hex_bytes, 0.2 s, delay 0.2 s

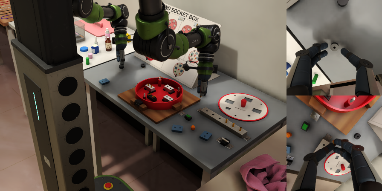R 243 749 1175, 3 99 15, 13 -15 98, 0, tips 0 -8 145, 12 8 147, -12 4 145. L -103 797 1526, -1 100 6, 17 7 -98, 33, tips 0 26 146, 12 -24 147, -12 -24 147. Base. Camera 836, 0 55 84, 100 -1 0

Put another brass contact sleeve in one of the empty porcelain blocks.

98497D833800823701FFF800800800800800800800800800800800800800800800BDE800800800800800800800800800800800800
